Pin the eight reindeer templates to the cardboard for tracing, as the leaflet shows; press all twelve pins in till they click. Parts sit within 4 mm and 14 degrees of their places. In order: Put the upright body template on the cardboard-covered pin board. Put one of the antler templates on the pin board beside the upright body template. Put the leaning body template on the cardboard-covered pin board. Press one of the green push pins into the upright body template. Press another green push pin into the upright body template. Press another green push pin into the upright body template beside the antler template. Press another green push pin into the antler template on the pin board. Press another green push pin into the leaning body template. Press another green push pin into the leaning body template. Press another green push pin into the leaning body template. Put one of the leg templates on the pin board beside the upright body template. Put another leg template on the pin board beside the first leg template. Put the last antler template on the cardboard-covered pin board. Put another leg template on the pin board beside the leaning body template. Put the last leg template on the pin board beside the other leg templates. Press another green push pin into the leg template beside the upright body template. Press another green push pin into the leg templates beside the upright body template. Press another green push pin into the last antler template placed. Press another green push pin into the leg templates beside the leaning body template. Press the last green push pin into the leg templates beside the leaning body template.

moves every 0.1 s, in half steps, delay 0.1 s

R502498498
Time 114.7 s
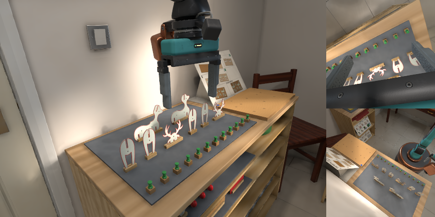C521 R512534348500600500412500453110

B503498500
B511491500
B523482500
B534472500
B543466500
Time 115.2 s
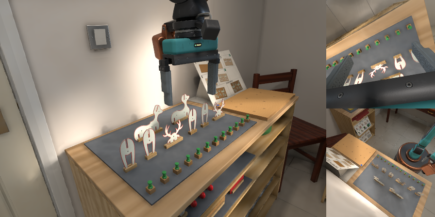C521 R513534357500600500412500453110

B549461500
B552458500
B552458500
R504496498 B549460500
B543466500
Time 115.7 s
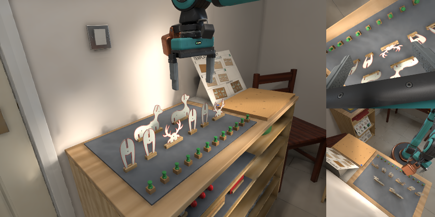C521 R519534389500600500412500453110

B535472500
B524481500
B512490500
hold
hold
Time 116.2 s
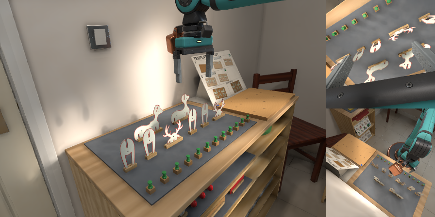C521 R522533402500600500412500453110

hold
hold
hold
hold
R503508524510496505462
R507520552519492511500
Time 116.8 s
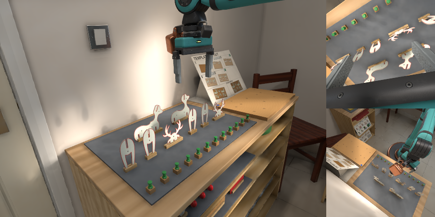C521 R522534402500600500412500453110

R509532580529488516500
R512538595533486520500
R512542601537484522500
R512544605539484524500
R512544607540484526500
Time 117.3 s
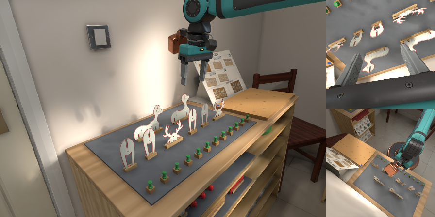C521 R523541418488597519416500445072

R512544607538484528500
R512542607538484528500
R510542606536484528500
R506546604536486528500
R500552598531488524500
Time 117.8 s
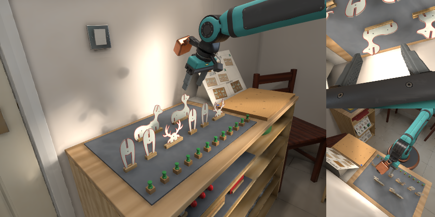C521 R525550439467586539423499436072

R493554583523492519500
R485550561515494511500
R488534535
R493518514
R498504502
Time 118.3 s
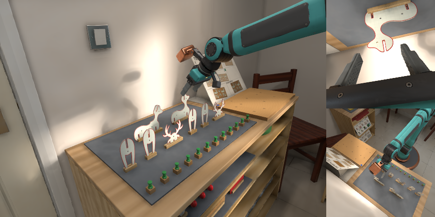C521 R523559453457577547427500432072

hold
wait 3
R502496498
hold
R502494498
hold
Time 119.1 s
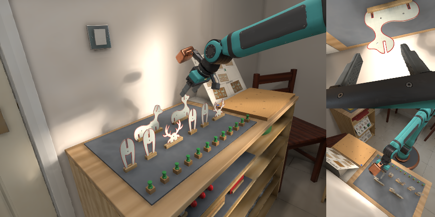C521 R523560454456576547427500432072

hold
hold
R494510506
R489522513498500502500
R481532519
R481532519
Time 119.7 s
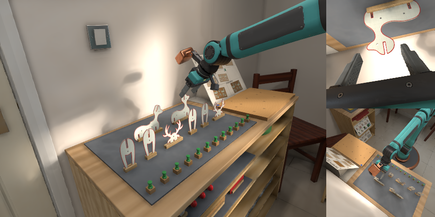C521 R522562455456576547427500432072

R487522513
hold
hold
hold
R502498500
R500500500
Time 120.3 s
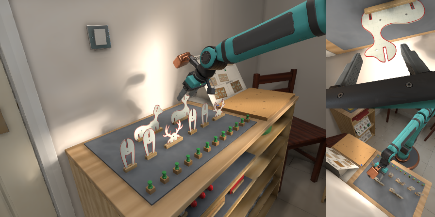C521 R519566457456576547427499432072

R500500500498500500500
hold
hold
hold
R502498500500500502480
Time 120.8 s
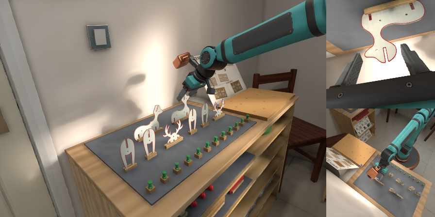C521 R519566457456577546427498432072

hold
hold
hold
R500494498
R502476498502500500495
R502454498
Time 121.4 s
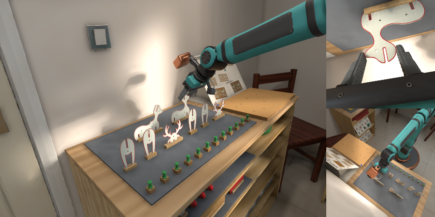C521 R519566458455577546427498432056

R506432500500500498500
R514420503498500498500
R541422514492500492500
R574428526487500487500
R606444538481500481500
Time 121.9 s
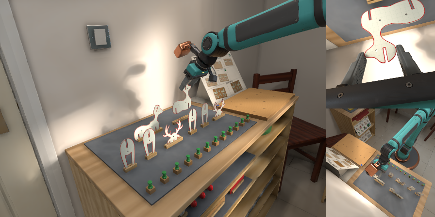C521 R522553459457578545427498432056

R627456547477500477500
R637466550475500475500
R641470552475500475500
R643470552474498473500
R645470552474498473500
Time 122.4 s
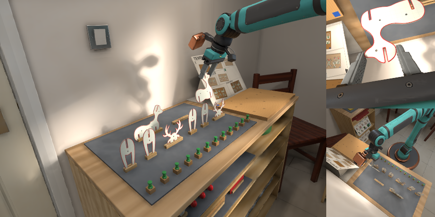C521 R550544469471591529427498432056

R643470552474498473500
R643472552474500473500
R639478550474500473500
R635486548477500475500
R627502547477500475500
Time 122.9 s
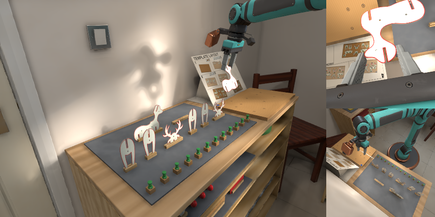C521 R579540480487598512427499431056

R615518543479500477500
R594544537483500481500
R570564530487500485500
R541580518
R519588511496500494500
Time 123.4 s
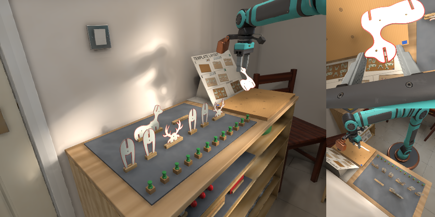C521 R597548488499600501427500431056

R502590504
R496588504
R488582509
R483572515502500502500
R473560524506500506500
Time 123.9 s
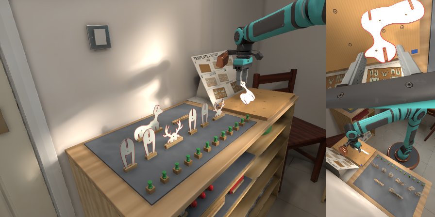C521 R596566490500600500427500431056

R466550532513500511500
R464546534519500517500
R466550534521500521500
R470554530525500523500
R473558526525500523500
